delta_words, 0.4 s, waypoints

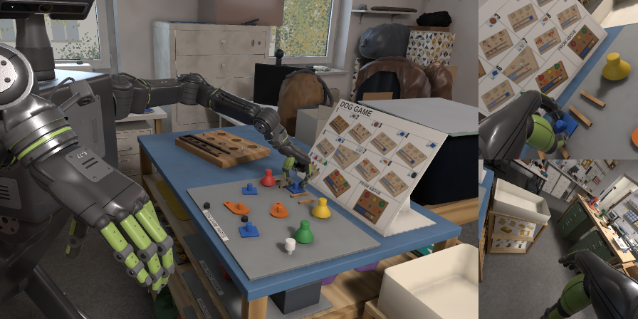R -130 269 365, 0 100 0, 97 0 -25, 96, tips 15 -12 123, 21 106 124, 4 106 125, -13 107 122, -28 104 102. L 197 493 1087, -1 100 0, -100 -1 -7, 24, tips 15 -27 124, 23 -66 125, 6 -66 125, -10 -40 66, -21 -39 60. Base. Camera 526, 1 36 93, 100 -4 0

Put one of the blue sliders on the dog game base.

R right 0 L right 0 tipaway 0 close 10t500495500i500505500m500505500r500500500l500500500 B500500500
